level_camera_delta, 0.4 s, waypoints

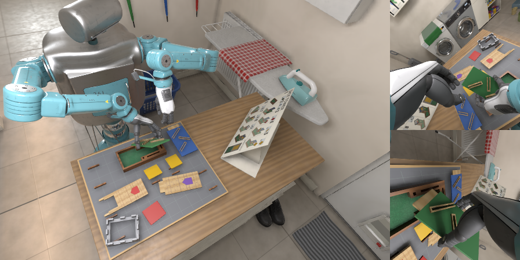R -107 816 533, 28 72 -64, 73 28 63, 88, tips 15 -4 124, 21 98 125, 4 98 125. L -50 665 557, -13 98 15, -50 -20 84, 24, tips 15 -27 124, 21 -67 126, 4 -66 125. Base. Camera 1814, 10 79 60, 99 -12 0

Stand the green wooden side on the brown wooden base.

R520485520481502470485t500511501i500493501m500497500 L500499500500500500500t500501500i500500500m500500500 B500499500
